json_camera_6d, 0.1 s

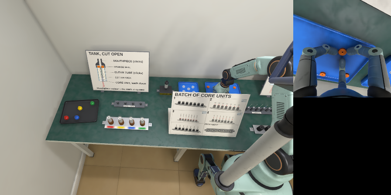R 513 -3 1169, 2 54 84, -97 -18 14, 26, tips 0 -21 133, 18 11 133, -18 11 132. Base. Camera 996, -2 -54 -84
{"arm": {"position": [0.513, -0.003, 1.169], "rotation": [-0.231, 0.818, -0.526, -0.973, -0.184, 0.142], "gripper": 0.026, "thumb": [0.000, -0.021, 0.133], "index": [0.018, 0.011, 0.133], "middle": [-0.018, 0.011, 0.132]}, "base": [0.000, 0.000, 0.000]}

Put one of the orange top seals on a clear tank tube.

{"arm": {"position": [0.513, -0.003, 1.169], "rotation": [-0.231, 0.818, -0.526, -0.973, -0.184, 0.142], "gripper": 0.019, "thumb": [0.000, -0.016, 0.133], "index": [0.014, 0.008, 0.133], "middle": [-0.014, 0.008, 0.132]}, "base": [0.000, 0.000, 0.000]}
